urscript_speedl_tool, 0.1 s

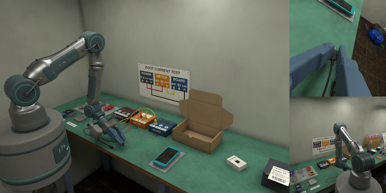R -164 703 1050, 65 56 -51, -51 -17 -84, 10. Base. Camera 1606, -2 39 92, 100 6 0

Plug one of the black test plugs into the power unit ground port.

speedl(in_tool([0.026, 0.001, -0.032, 0.00, 0.00, 0.00]), a=5)
rq_move(255)
set_base([0.000, 0.000, 0.00])
